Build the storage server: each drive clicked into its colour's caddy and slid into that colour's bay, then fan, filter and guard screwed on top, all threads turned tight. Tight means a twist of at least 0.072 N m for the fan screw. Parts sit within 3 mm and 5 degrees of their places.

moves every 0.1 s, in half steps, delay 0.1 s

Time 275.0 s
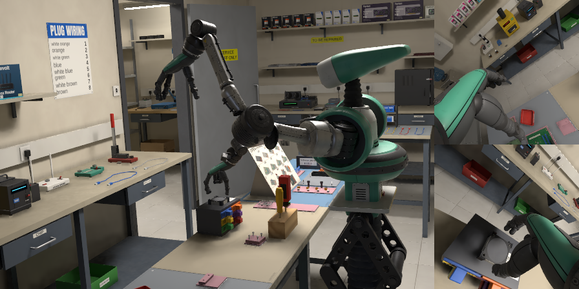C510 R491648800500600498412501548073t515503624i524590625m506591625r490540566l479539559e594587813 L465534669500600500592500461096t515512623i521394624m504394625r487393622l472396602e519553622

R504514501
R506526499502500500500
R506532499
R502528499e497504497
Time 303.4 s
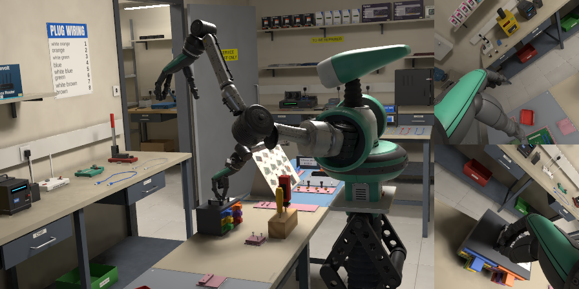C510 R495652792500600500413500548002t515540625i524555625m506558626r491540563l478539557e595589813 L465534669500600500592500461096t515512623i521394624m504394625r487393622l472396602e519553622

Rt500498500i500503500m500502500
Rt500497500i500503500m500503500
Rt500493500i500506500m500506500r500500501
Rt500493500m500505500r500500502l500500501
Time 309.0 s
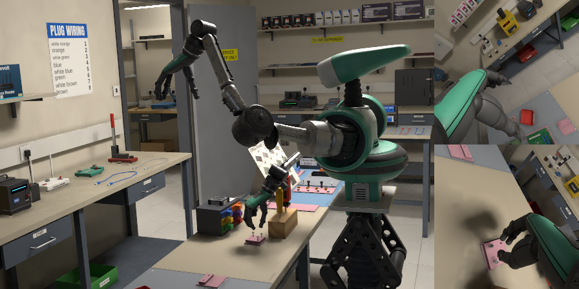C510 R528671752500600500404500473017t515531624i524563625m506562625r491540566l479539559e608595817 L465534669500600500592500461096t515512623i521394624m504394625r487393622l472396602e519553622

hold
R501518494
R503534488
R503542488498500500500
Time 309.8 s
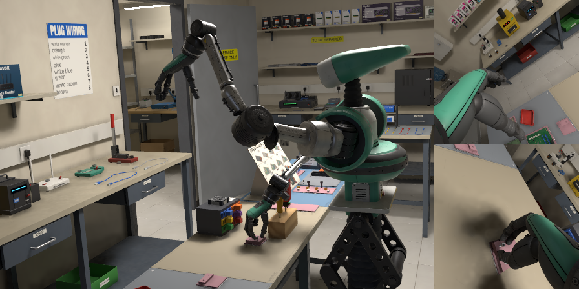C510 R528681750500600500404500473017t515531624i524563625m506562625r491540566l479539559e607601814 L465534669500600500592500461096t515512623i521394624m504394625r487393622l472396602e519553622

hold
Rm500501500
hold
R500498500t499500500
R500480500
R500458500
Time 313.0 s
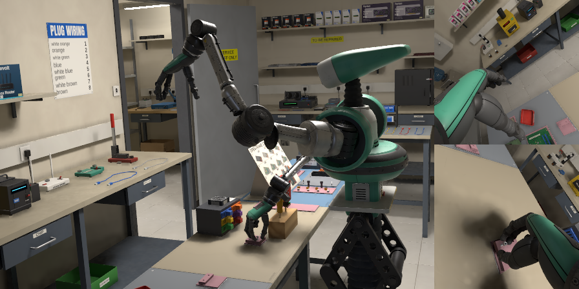C510 R528681750500600500404500473017t515531624i524563625m506563625r491540566l479539559e607601814 L466534669500600500592500461096t515512623i521394624m504394625r487393622l472396602e519553622

hold
hold
R500478500e497484505
R500456500i500500501
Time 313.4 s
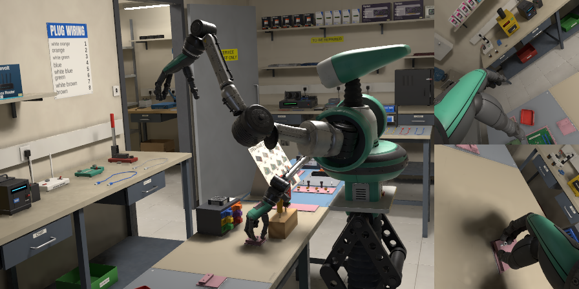C510 R528680750500600500404500473017t515531624i524563625m506563625r491540566l479539559e607600814 L465534669500600500592500461096t515512623i521394624m504394625r487393622l472396602e519553622

R500444500
R500446500
R500452500i500500499
R500462500
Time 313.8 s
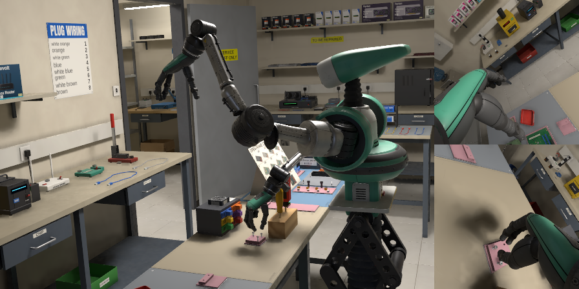C510 R528669750500600500404500473017t515531624i524563626m506563625r491540566l479539559e608595816 L466534669500600500592500461096t515512623i521394624m504394625r487393622l472396602e519553622

R500480500
hold
hold
R499508504
R498518510
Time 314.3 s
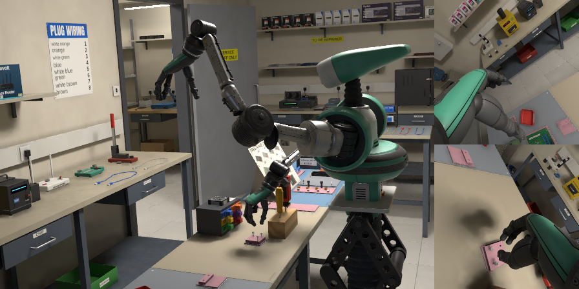C510 R528667750500600500404500473017t515531624i524563625m506563625r491540566l479539559e608594817 L465534669500600500592500461096t515512623i521394624m504394625r487393622l472396602e519553622

R497520512
R498516510
R499508506
hold
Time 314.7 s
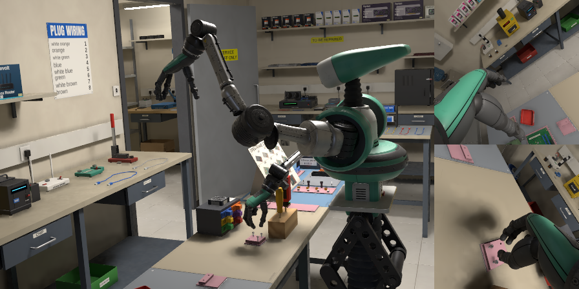C510 R528670752500600500404500473017t515531624i524563625m506563625r491540566l479539559e608595817 L465534669500600500592500461096t515512623i521394624m504394625r487393622l472396602e519553622

R500500500
hold
R500504498
R501518494
R505534489498500500500
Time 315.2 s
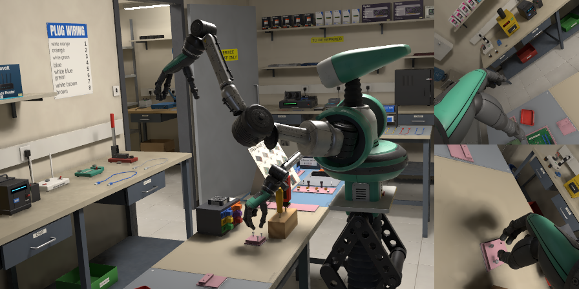C510 R528672752500600500404500473017t515531624i524563625m506563625r491540566l479539559e608596816 L466534669500600500592500461096t515512623i521394624m504394625r487393622l472396602e519553622

R505540489e492518492
R502538492e492516492
R501530494e492516490
R502522499e497510493
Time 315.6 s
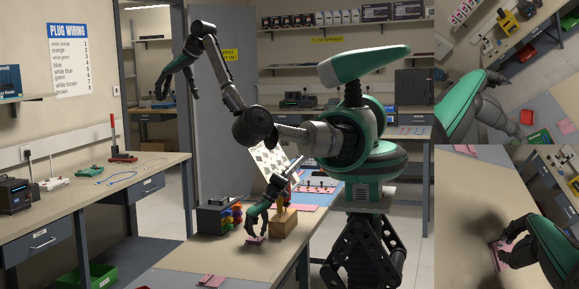C510 R528680750500600500404500473017t515531624i524563625m506563625r491540566l479539559e607600814 L465534669500600500592500461096t515512623i521394624m504394625r487393622l472396602e519553622

R500512500
hold
hold
hold
R500478500
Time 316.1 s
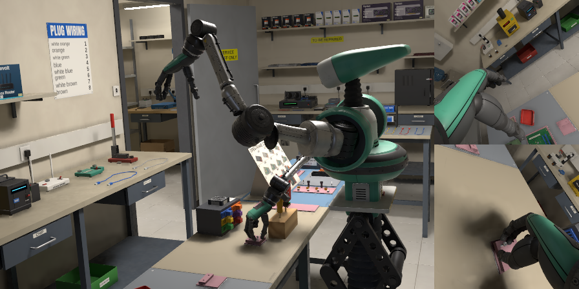C510 R528681750500600500404500473017t515531624i524563625m506563625r491540566l479539559e606600814 L466534669500600500592500461096t515512623i521394624m504394625r487393622l472396602e519553622

R502456500
R500444500
R500444500
R500452500
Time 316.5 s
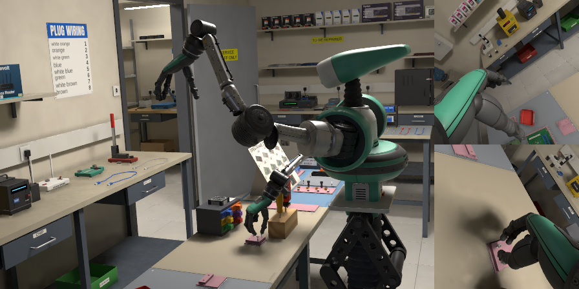C510 R528673750500600500404500473018t515531624i524563625m506563625r491540566l479539559e608596816 L465534669500600500592500461096t515512623i521394624m504394625r487393622l472396602e519553622

R500464500
R500480500
hold
hold
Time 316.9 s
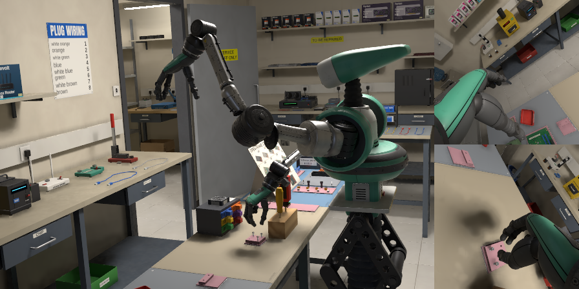C510 R528667750500600500404500473018t515531624i524563625m506563625r491540566l479539559e608594817 L465534669500600500592500461096t515512623i521394624m504394625r487393622l472396602e519553622

hold
R500524498
R500548500
R502560500e494522490
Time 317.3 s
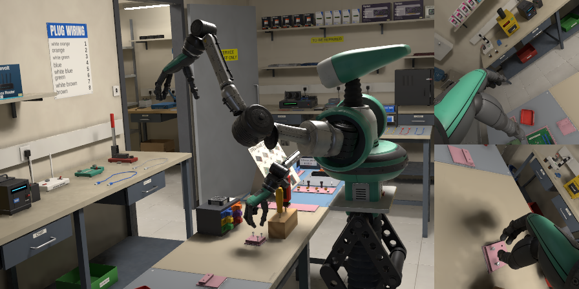C510 R528671750500600500404500473018t515531624i524563625m506563625r491540566l479539559e608596816 L466534669500600500592500461096t515512623i521394624m504394625r487393622l472396602e519553622

R502554500
R502542500
R502530500
R500516500
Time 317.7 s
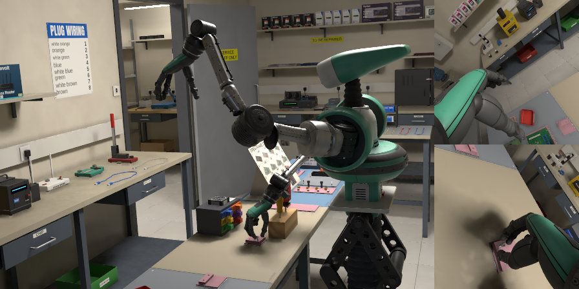C510 R528681750500600500404500473018t515531624i524563625m506563625r491540566l479539559e607600814 L465534669500600500592500461096t515512623i521394624m504394625r487393622l472396602e519553622

hold
R500500500
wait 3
R500502500
R500504500
R500500500
hold
hold
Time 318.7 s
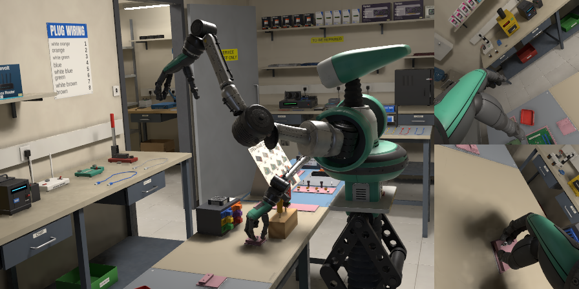C510 R528682750500600500404500473017t515531624i524563625m506563625r491540566l479539559e607601814 L466534669500600500592500461096t515512623i521394624m504394625r487393622l472396602e519553622

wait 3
R500492500502502500500t500502500i500499500m500498500
R500486500t500505500i500496500m500496500
Rm500495500
Rt500505500i500496500m500495500
